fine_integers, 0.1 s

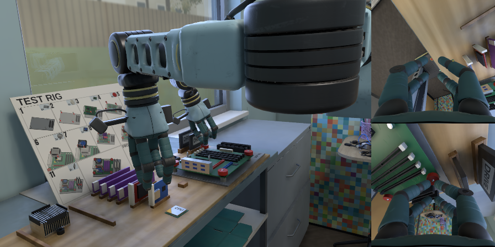R 499 -60 71, -18 -32 -93, 88 -48 0, 6, tips 19 -12 130, 19 10 130, -19 10 130, -19 -10 130. L 341 400 134, -5 -5 -100, 85 -53 -1, 18, tips 18 17 131, 19 -17 131, -19 -17 131, -19 17 131. Base. Camera -5 783 342, 56 -80 -22, -82 -56 -5
49947,-5973,7069,25064,14806,-4877,554,1884,-1186,13012,1857,988,12950,-1857,959,12968,-1857,-1001,12951,34060,40026,13375,27255,15153,-1060,1761,1848,1658,13134,1857,-1722,13121,-1857,-1707,13094,-1857,1719,13088,0,0,0

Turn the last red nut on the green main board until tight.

50718,-6129,7012,18951,21105,-3730,78,1884,-1386,13112,1857,1387,13150,-1857,1359,13168,-1857,-1401,13151,34059,40012,13382,27250,15150,-1057,1757,1852,1647,13133,1857,-1796,13174,-1857,-1715,13100,-1857,1711,13093,-2,6,2
